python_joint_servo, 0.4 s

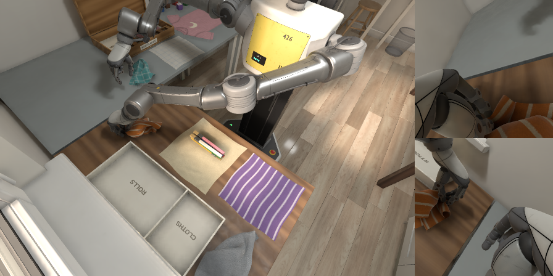R joints -5 87 -1 127 63 -56 38, 521 -481 134, 0 0 -100, 100 9 0, 31, tips 13 18 134, 16 84 135, 7 47 80, -11 44 71. L joints 89 -9 -88 42 87 -38 12, 675 -322 34, 0 0 -100, -50 87 0, 0, tips 18 -48 132, 26 -62 136, 6 -60 135, -11 -57 132. Torso joints 669. Base. Camera 881 251 774, -46 -32 -83, -64 77 6
right.servo_j([-0.087, 1.524, -0.015, 2.219, 1.094, -0.976, 0.662])
right.gripper.move(0.031)
right.move_thumb(0.013, 0.018, 0.134)
right.move_index(0.016, 0.084, 0.135)
right.move_middle(0.007, 0.047, 0.080)
right.move_ring(-0.011, 0.044, 0.071)
left.servo_j([1.559, -0.160, -1.544, 0.738, 1.518, -0.666, 0.217])
left.gripper.move(0.000)
left.move_thumb(0.018, -0.048, 0.132)
left.move_index(0.026, -0.062, 0.136)
left.move_middle(0.006, -0.060, 0.135)
left.move_ring(-0.011, -0.057, 0.132)
torso.move(0.669)
base.move(0.000, 0.000, 0.000)

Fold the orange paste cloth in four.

right.move_thumb(0.014, 0.019, 0.134)
right.move_index(0.016, 0.083, 0.135)
right.move_ring(-0.011, 0.044, 0.072)
left.gripper.move(0.011)
left.move_thumb(0.016, -0.036, 0.135)
left.move_index(0.025, -0.064, 0.135)
left.move_middle(0.007, -0.065, 0.135)
left.move_ring(-0.011, -0.065, 0.132)
